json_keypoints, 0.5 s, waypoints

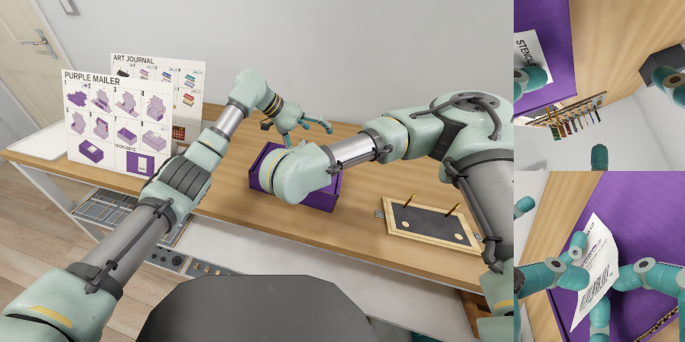R 533 -117 103, 77 -28 -57, -53 20 -82, 19, tips 0 -18 132, 16 9 132, -15 9 132. L 636 -167 126, 8 -76 -64, 100 10 1, 99, tips 0 58 147, 49 -29 147, -50 -29 147. Base. Head 0 43. Camera 109 -1 472, 73 0 -68, 0 -100 0
{"right": {"points": [440.5, -83.6, 171.5, 543.8, -120.7, 119.1, 522.7, -112.7, 86.7], "thumb": [0.0, -17.7, 132.3], "index": [15.6, 9.5, 132.1], "middle": [-14.8, 8.9, 132.1]}, "left": {"points": [626.1, -75.2, 203.3, 695.3, -161.0, 127.0, 576.8, -172.4, 125.4], "thumb": [0.0, 57.7, 146.6], "index": [49.3, -28.5, 146.5], "middle": [-50.4, -28.8, 146.9]}, "base": [0.0, 0.0, 0.000], "head": [-0.001, 0.743]}

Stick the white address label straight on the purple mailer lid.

{"right": {"points": [364.1, -81.4, 170.6, 465.1, -118.2, 113.8, 442.6, -109.8, 82.2], "index": [15.6, 9.6, 132.0], "middle": [-15.0, 9.1, 131.9]}, "left": {"points": [626.2, -74.9, 198.2, 700.6, -160.2, 122.4, 572.2, -172.6, 120.1], "thumb": [0.0, 57.4, 146.6], "index": [64.5, -32.5, 145.6], "middle": [-50.7, -28.9, 146.9]}}
